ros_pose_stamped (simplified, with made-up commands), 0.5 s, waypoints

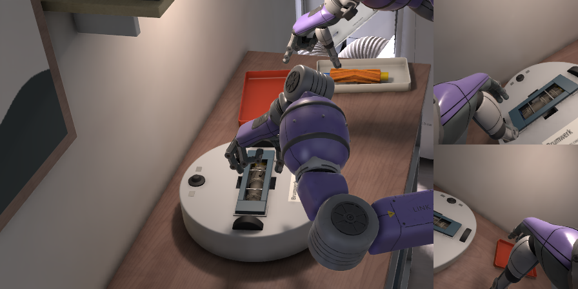R 532 -178 237, 0 0 -100, 100 0 0, 72, tips 15 -12 123, 15 105 124, 6 44 74, -10 40 66. L 555 136 177, 0 0 -100, -99 -13 0, 59, tips 15 -12 124, 23 -84 125, 6 -86 125, -10 -40 65. Base. Camera 152 1186 1064, 34 -73 -59, -93 -35 -11
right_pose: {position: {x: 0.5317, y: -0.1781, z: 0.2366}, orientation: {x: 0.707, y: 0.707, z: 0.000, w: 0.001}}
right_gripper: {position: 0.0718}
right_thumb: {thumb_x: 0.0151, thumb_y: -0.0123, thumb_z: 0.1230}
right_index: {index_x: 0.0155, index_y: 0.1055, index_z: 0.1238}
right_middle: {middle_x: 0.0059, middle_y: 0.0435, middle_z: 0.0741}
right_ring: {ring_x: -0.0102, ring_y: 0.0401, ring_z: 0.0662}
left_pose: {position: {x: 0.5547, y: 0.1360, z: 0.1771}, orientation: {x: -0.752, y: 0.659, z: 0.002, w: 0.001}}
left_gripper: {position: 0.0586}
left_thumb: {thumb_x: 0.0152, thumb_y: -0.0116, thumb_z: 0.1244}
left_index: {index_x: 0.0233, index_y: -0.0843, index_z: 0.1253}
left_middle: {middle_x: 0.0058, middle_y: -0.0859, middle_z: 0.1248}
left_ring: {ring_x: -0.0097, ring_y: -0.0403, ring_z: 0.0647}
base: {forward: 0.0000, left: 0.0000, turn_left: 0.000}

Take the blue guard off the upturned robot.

right_pose: {position: {x: 0.5319, y: -0.1783, z: 0.2364}, orientation: {x: 0.707, y: 0.707, z: 0.000, w: 0.000}}
right_gripper: {position: 0.0716}
right_thumb: {thumb_x: 0.0149, thumb_y: -0.0120, thumb_z: 0.1231}
right_index: {index_x: 0.0154, index_y: 0.1056, index_z: 0.1240}
right_middle: {middle_x: 0.0059, middle_y: 0.0434, middle_z: 0.0747}
right_ring: {ring_x: -0.0102, ring_y: 0.0395, ring_z: 0.0668}
left_pose: {position: {x: 0.5942, y: 0.0686, z: 0.1179}, orientation: {x: -0.771, y: 0.637, z: 0.000, w: -0.001}}
left_gripper: {position: 0.0662}
left_thumb: {thumb_x: 0.0152, thumb_y: -0.0058, thumb_z: 0.1244}
left_index: {index_x: 0.0235, index_y: -0.0879, index_z: 0.1253}
left_middle: {middle_x: 0.0058, middle_y: -0.0869, middle_z: 0.1253}
left_ring: {ring_x: -0.0097, ring_y: -0.0403, ring_z: 0.0659}
base: {forward: -0.0002, left: 0.0002, turn_left: 0.000}
